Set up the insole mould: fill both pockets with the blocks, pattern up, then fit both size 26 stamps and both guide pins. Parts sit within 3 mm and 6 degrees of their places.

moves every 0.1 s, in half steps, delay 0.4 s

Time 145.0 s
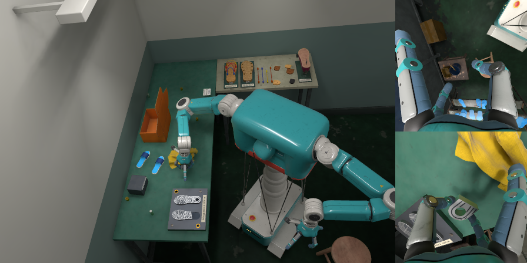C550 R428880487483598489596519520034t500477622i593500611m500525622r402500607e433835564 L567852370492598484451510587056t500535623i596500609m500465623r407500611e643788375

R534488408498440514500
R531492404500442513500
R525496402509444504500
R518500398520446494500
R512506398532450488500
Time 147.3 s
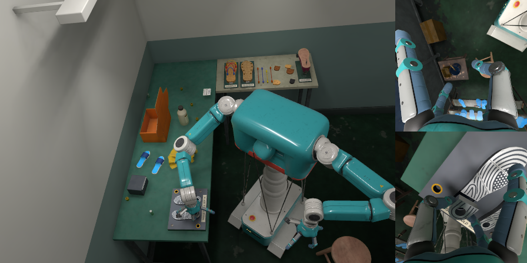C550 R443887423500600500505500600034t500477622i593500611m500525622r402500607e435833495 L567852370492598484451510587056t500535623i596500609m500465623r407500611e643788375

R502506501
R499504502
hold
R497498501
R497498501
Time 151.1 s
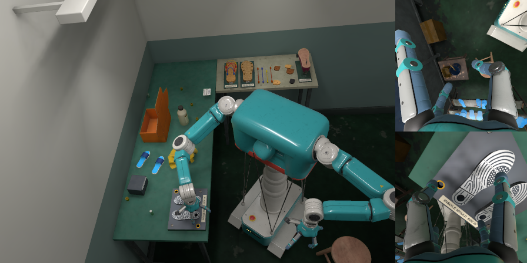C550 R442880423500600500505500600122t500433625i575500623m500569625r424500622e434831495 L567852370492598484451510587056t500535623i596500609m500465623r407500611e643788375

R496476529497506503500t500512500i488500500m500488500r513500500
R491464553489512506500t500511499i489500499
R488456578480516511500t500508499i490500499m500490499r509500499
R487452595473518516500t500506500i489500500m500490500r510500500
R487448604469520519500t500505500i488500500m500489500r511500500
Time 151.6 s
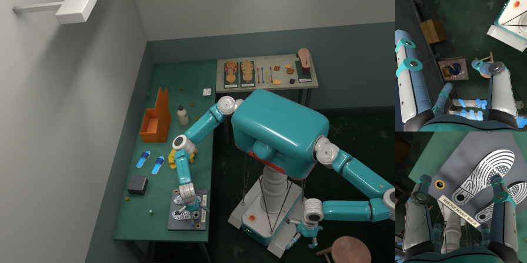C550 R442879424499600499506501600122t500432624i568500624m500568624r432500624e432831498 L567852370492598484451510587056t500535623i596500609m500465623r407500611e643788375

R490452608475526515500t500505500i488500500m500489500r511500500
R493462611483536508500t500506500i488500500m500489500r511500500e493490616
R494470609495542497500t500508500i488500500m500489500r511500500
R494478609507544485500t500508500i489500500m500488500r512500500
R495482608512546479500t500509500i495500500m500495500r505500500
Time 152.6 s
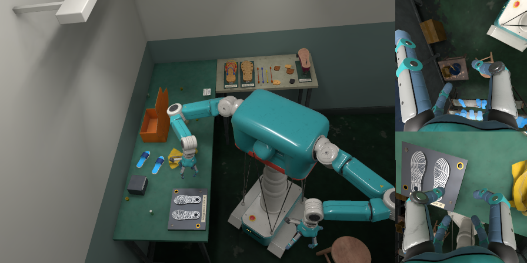C550 R436860478485598486560520577068t500457623i537500623m500538624r462500624e424822556 L567852370492598484451510587056t500535623i596500609m500465623r407500611e643788375

R499490564504528491500t500502500i500500501m500499500r501500500e536426561 Le500498500
R499492559503524493500t500510498i487500496m500486496r514500496e539442555 Le500500500
R502492563503526495500t500502500i502500500m500501500r498500500
R501492571502528496500i505500501r495500501
R500492577501530498500
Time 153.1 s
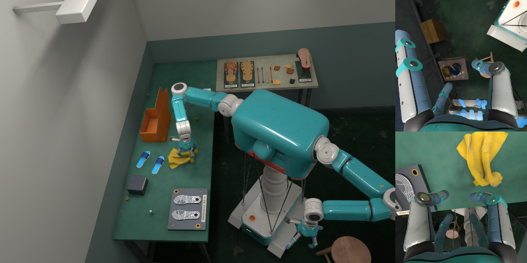C550 R436856504497600498587504549056t500464623i533500623m500533623r467500623e433803579 L567852370492598484451510587056t500535623i596500609m500465623r407500611e643788375

R499492588500536500500
R501494604500544500500e595544570
R505498614500548500500e613504576
R506502617502546501500e617494567
R511506615502546501500e620514551
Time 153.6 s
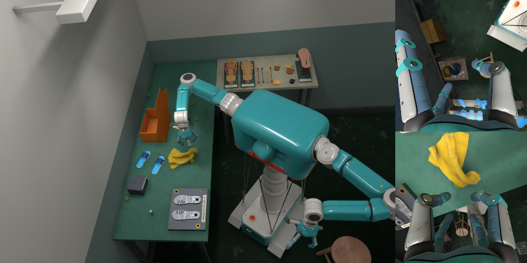C550 R436855526500600499598500519053t500466623i534500623m500533623r467500623e449813596 L567852370492598484451510587056t500535623i596500609m500465623r407500611e643788375

R519510612500548500500e624526537
R531514609500550500500e626532523
R545516604503550499500e627534512
R552516599502550501500
R552516599502550501500
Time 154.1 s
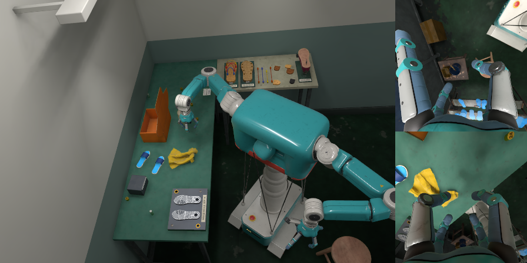C550 R438855554500600499598500479054t500466623i534500623m500534623r466500623e482817612 L567852370492598484451510587056t500535623i596500609m500465623r407500611e643788375

R537518601506550507500
R519520603514550513500
R501522604518548517500e554536474
R487524604520546518500e530548474
R476534599509548513500e504542482
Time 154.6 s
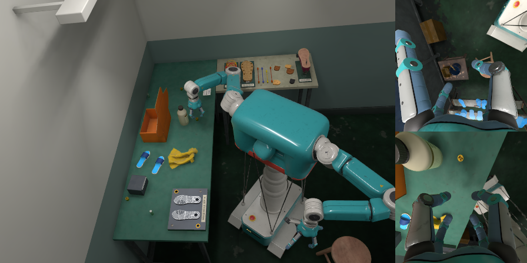C550 R450860582499600501577502436054t500466623i534500623m500534623r466500623e516823612 L567852370492598484451510587056t500535623i596500609m500465623r407500611e643788375

R467542595494548504500e474530495
R457548588482548496500
R452552581476546491500
R449550569478542490500
R453542555487536494500
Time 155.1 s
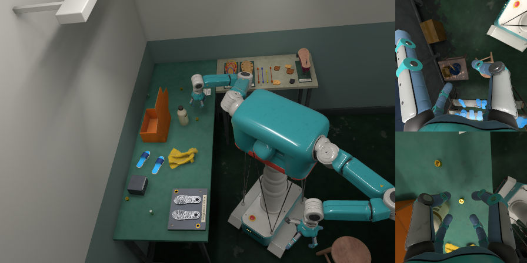C550 R447869613491599514535516408054t500466623i534500623m500534623r466500623e522832607 L567852370492598484451510587056t500535623i596500609m500465623r407500611e643788375

R462530540495526497500e447498504
R472518527498518499500
R484506517500510500500
R493502506
hold
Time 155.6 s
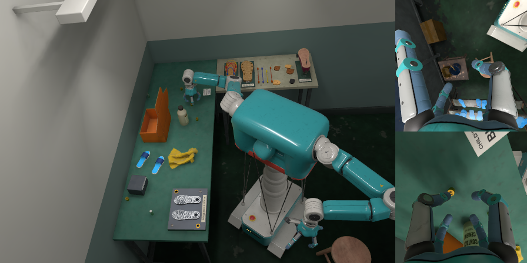C550 R436882630499600500501500400054t500466623i534500623m500534623r466500623e503835609 L567852370492598484451510587056t500535623i596500609m500465623r407500611e643788375

R500498500
hold
hold
hold
R504516502t500506500i494500500m500495500r505500500
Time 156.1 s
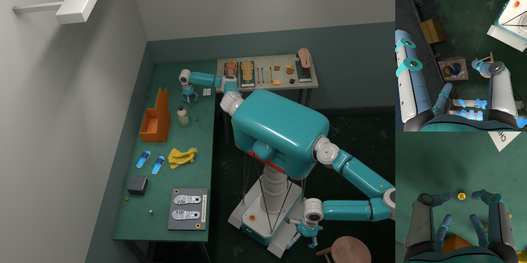C550 R433884633500600500495500400054t500466623i534500623m500534623r466500623e500835609 L567852370492598484451510587056t500535623i596500609m500465623r407500611e643788375

R507536503t500512500i488500500m500488500r512500500
R505542503t500513500i488500500
R502538501t500513500i487500500m500488500r512500500
R500528500503500499500t500513500i487500500m500488500r512500500
R500516500t500511500i487500500m500488500r512500500
Rt500506500i494500500m500492500
Rt500501499i498500499m500500499
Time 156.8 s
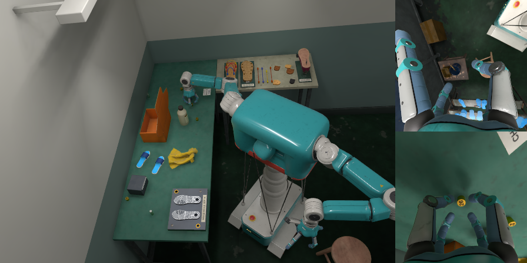C550 R434891633500600500495500400032t500478623i524500623m500524623r476500623e501838607 L567852370492598484451510587056t500535623i596500609m500465623r407500611e643788375

Rt500506497i492500496m500492496r506500497
Rt500513493i482500490m500482490r515500491
Rt500515492i479500488m500478489r518500489
Rm500479488
hold
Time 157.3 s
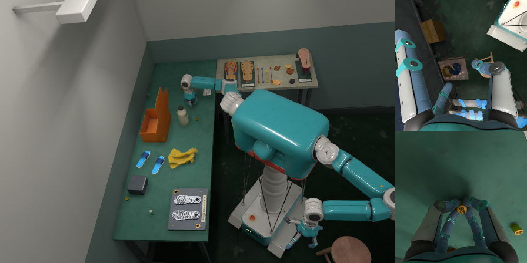C550 R434894633500600501495501400015t500488624i515500624m500516624r486500624e500839607 L567852370492598484451510587056t500535623i596500609m500465623r407500611e643788375

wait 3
R500500500
hold
hold
R500484500t500514492i479500488m501478488r518500489
R505466494500496500500m501478488
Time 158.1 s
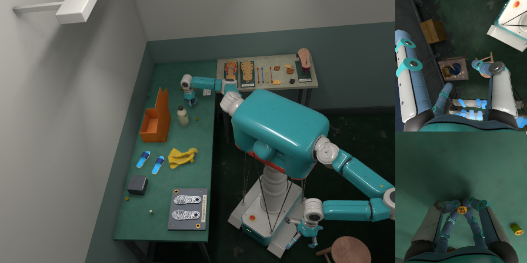C550 R434894633500600501495501400013t500489623i513500624m500515623r487500623e500839607 L567852370492598484451510587056t500535623i596500609m500465623r407500611e643788375

R527448470502490501500m501478488
R550442444503482503500i480500488m501479488r517500490e571492499
R562452423510476507500t500515491i477500486m501477486r519500488e588498490
R563468406515472507500t500517490i475500484m501475484r522500486e590502482
R552484392508468502500t500518488i473500482m501472482r524500484e566506482
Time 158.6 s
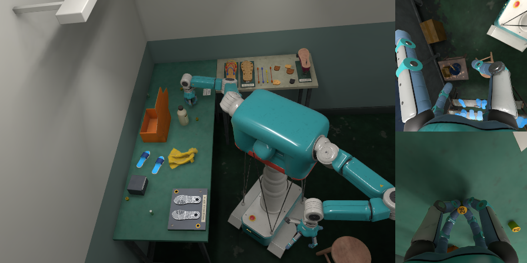C550 R435890631500600501498501400013t500489623i513500624m500515623r487500623e504836608 L567852370492598484451510587056t500535623i596500609m500465623r407500611e643788375

R537496385497464497500m501473482
R523500383493464492500t500518489m501473482
R509496381491464491500m501473483
R486490381492464494500
R464486387494464495500
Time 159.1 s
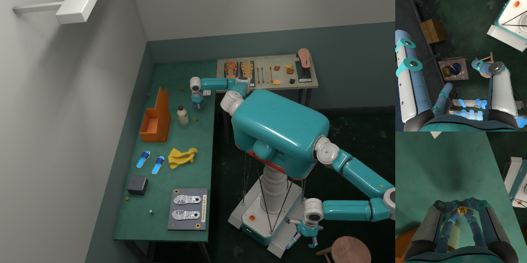C550 R449881607495600508523509403012t500489623i513500623m500515623r488500623e523837604 L567852370492598484451510587056t500535623i596500609m500465623r407500611e643788375

R445482394497464497500i473501482m501473483r523501484e385494520
R437480398498462499500i473501482m501473483r523501484e368466523
R443478394498462499500i473501482m501473482r523501484e362454514
R452476390498462499500i473501482m501473483r523501485e358448498
R465476385500464500500i473501482m502473483r523501485e357440485
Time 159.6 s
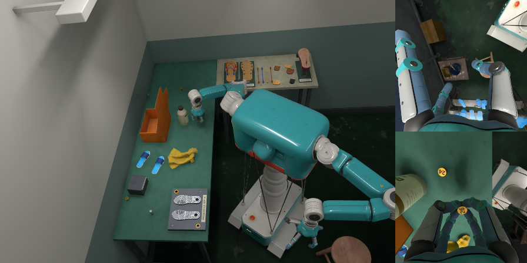C550 R446879575500600501554501416012t500490623i513500623m500515623r488500623e506839606 L567852370492598484451510587056t500535623i596500609m500465623r407500611e643788375

R475476383499464502500i473501482m502473483r523501485e365456462
R482478382499462502500i473501482m502473483r523501485
R489482380498462504500i473501482m502473483r523501485
R493486380497462505500i473501482m502473483r523501485
R495488381496462509500i473501482m502473482r523501485e406496413
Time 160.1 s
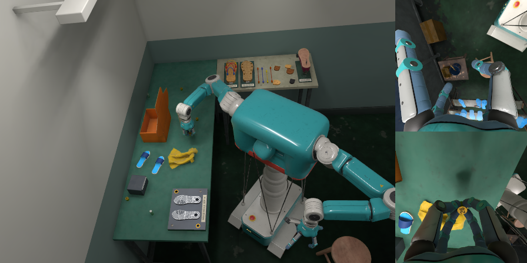C550 R433874545500600501580500441012t500490623i513500623m500515623r488500623e467826604 L567852370492598484451510587056t500535623i596500609m500465623r407500611e643788375

R500492381495462511500i473501482m502473482r523501485e420514406
R504494381494462513500i473501482m502473482r523501485e434532399
R505494379491462516500i473501482m502473482r523501485e448542397
R507496380488462517500i473501482m502473482r523501485e462546397
R509496381486462516500i473501482m502473482r523501485
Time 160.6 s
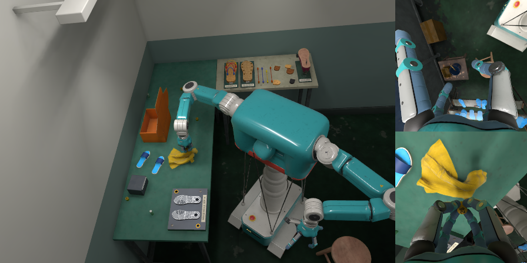C550 R430871512495600499596505473012t500490623i513500623m500515623r488500623e439824581 L567852370492598484451510587056t500535623i596500609m500465623r407500611e643788375

R510496382485462517500t501517489i473501482m502473482r523501485
R512500382485462517500t501517489i473501482m502473482r523501485
R514504383489464515500t501517489i473501482m502473482r523502485
R517508382498466504500t501517489i473502482m502473482r523502485
R517512382510468493500t501517489i473502482m503473482r523502485
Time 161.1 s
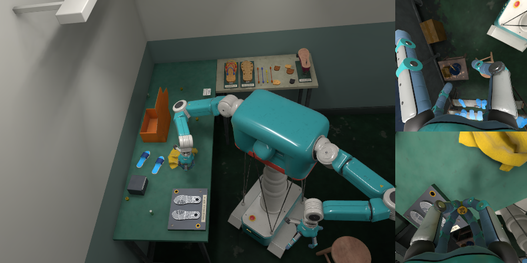C550 R432871478483597486598518508012t500490623i513500623m500515623r488500623e428835553 L567852370492598484451510587056t500535623i596500609m500465623r407500611e643788375

R518518385525474483500t501517489i473502482m503473482r523502485
R522522389533480476500t501517489i473502482m503473482r523502485e518478350
R523524403529486480500t501517489i473502482m503473482r523502485e522468371
R518522422518490489500t501517489i473502482m503473482r523502485e526476400
R512518446510494493500t501517489i473502481m503473482r523502485
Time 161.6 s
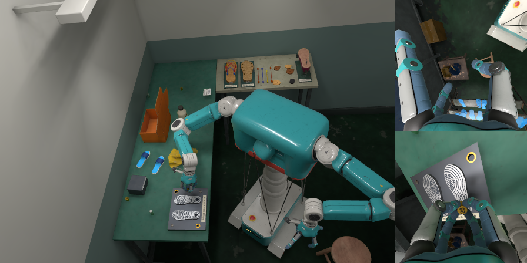C550 R436875442488598484589518542012t500490623i513500623m500515623r488500623e428838520 L567852370492598484451510587056t500535623i596500609m500465623r407500611e643788375

R507510466t501517489i473502481m503473482r523502485
R503504484t501515492i476502485m503476486r519502489
R503500495t501512493i480502488m503479488r515502491
Rt501512493i479502487m503479488r516502491
Rt501512493i479502487m503478487r516502491
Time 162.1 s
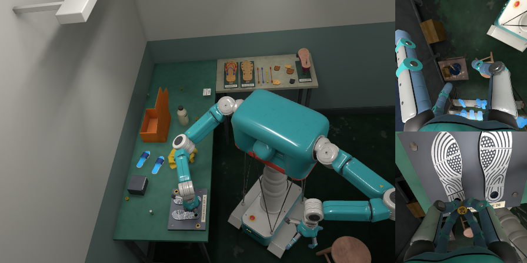C550 R441881423500600500586500551012t500490623i513500623m500515623r488500623e434833495 L567852370492598484451510587056t500535623i596500609m500465623r407500611e643788375

Ri479502488m503478488r516502491
Ri479502488m503478488r516502491
Rt501513493i479502487m503478487r516502491
Rt501512493i479502487m503478487r516502491
Rt501512493i479502487m503478487r516502491
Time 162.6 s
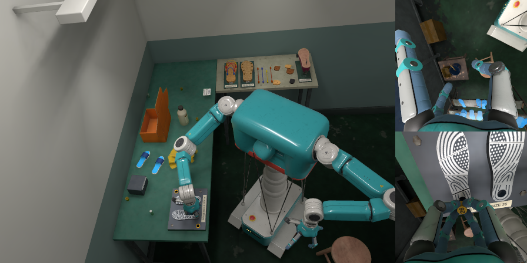C550 R441881422500600500586500551013t500489623i513500623m500515623r487500623e435833495 L567852370492598484451510587056t500535623i596500609m500465623r407500611e643788375

Rt501512493i479502487m503478487r516502491
Rt501512493i479502487m503478487r516502491
Rt501512493i479502487m503478487r516502491
R502498501500498500500t501512493i479502487m503478487r516502491
R504502500t501512493i479502487m503478487r516502491
R506508501500498500500t501512493i479502487m503478487r516502491
R505514503t501512493i479502487m503478487r516502491
R504516502t501512494i479502487m503478487r516502491
R502514501t501512494i479502487m503478487r516502491
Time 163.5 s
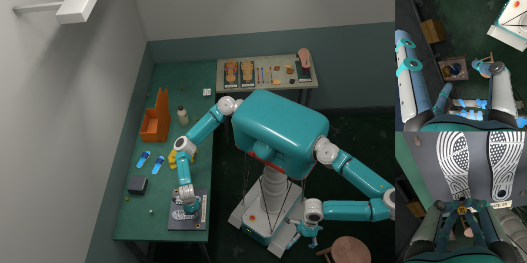C550 R441881422500600500586500552013t500489623i513500623m500515623r487500623e435834495 L567852370492598484451510587056t500535623i596500609m500465623r407500611e643788375

R502512501t501512494i479502487m503478487r516502491
R499508502t501512493i479502487m503478487r516502491
R499506502t501513493i478502486m503477486r517502490
R502504501t501515491i476502484m503475484r519502488
R502504501t501517490i474502482m503473482r522502486
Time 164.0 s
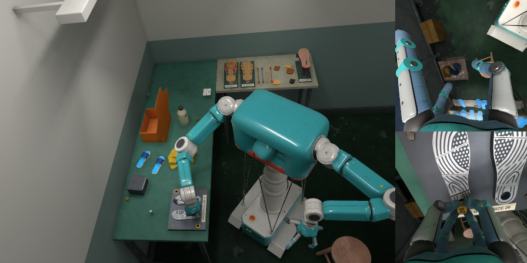C550 R442886422500600500585500552013t500489623i513500623m500515623r487500623e436835495 L567852370492598484451510587056t500535623i596500609m500465623r407500611e643788375

R500504500t501517489i473502481m503472481r523502485
Rt501517489i473502481m503472481r523502485
Rt501517490i474502482m503472482r523502485
Rt501517490i474502482m503472482r523502485
Rt501517490i474502482m503472482r523502485
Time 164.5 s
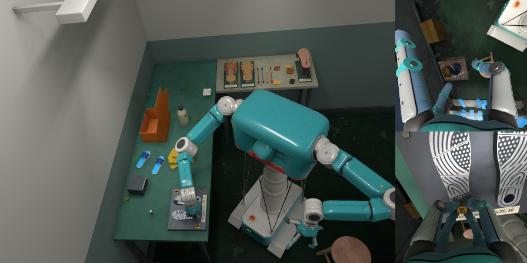C550 R442888423500600500585500552012t500489623i513500623m500515623r487500623e436836495 L567852370492598484451510587056t500535623i596500609m500465623r407500611e643788375

Rt501517490i474502482m503472482r523502485
Rt501509496i486501493m502485493r512501494
Rt500500499i499500500m500499500r501500500
R500496500t500499500i501500500m500501500r499500500
Rt500498500i502500500m500503500r498500500
Rt500497499i503500499m500503499r497500499
Rt500496499i504500499m500503499r496500499
R501492503t500497500m500503500r497500500
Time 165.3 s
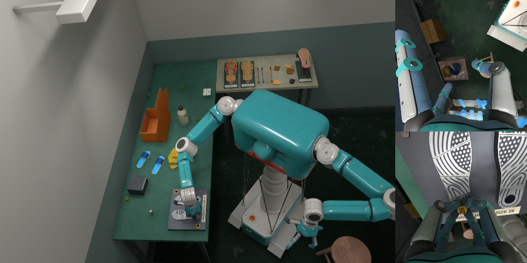C550 R442888422500600500585500552015t500488624i514500624m500516624r486500623e436836495 L567852370492598484451510587056t500535623i596500609m500465623r407500611e643788375

R503482503t500497500i502500500m500501500r499500500
R505476504m500499500
R505476503m500498500
R504482502r499500500
R502490501
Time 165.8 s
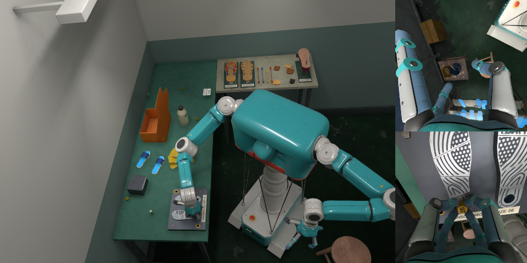C550 R442886423500600500585500552024t500483623i518500623m500520623r482500623e436836495 L567852370492598484451510587056t500535623i596500609m500465623r407500611e643788375

hold
hold
Rt500503500i496500500m500496500r503500500
R499500502t500504500m500495500r504500500
Rt500504500i495500500m500495500r504500500
